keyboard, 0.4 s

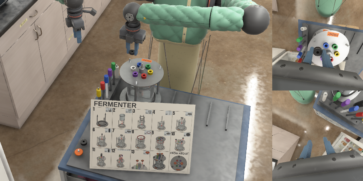R -257 1014 1453, 0 100 0, 41 0 -91, 39. L 6 1033 1376, 0 100 0, 93 0 -36, 27. Base. Camera 1304, 2 68 73, 100 -2 0

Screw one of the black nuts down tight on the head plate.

R> s1 L> a9 f31 w15 q4 x27
